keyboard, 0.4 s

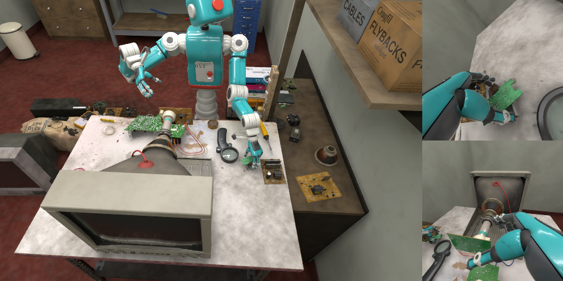R -196 514 693, 78 60 -20, -24 -1 -97, 63, tips 10 -8 81, 14 69 82, 3 70 83, -8 70 80, -19 69 68. L 160 770 556, -15 99 -7, -44 0 90, 55, tips 10 1 82, 16 -64 83, 4 -63 82, -7 -27 43, -14 -26 39. Camera 801, 0 76 65, 100 -1 0

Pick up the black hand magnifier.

L> a6 r36 w8 k1 q2 j1 thumb 0 1 -1 ring 0 1 1
